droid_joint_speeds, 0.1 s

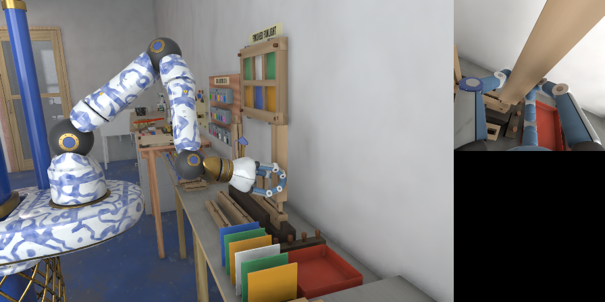R joints -3 47 -43 129 -35 -78 123, 584 -197 995, 96 0 -29, 0 -100 0, 21, tips 0 -41 146, 4 6 144, -6 6 144. Torso joints 565. Base. Camera 231 -914 1263, 27 94 -22, 96 -29 -4

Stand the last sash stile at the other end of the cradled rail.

[0.03, 0.05, 0.06, -0.01, 0.10, -0.04, 0.01, 0.81, 0.000, 0.000, 0.000, 0.000, 0.000, 0.000, 0.000, 0.000, 0.000, -0.001, 0.000, 0.000, 0.00]
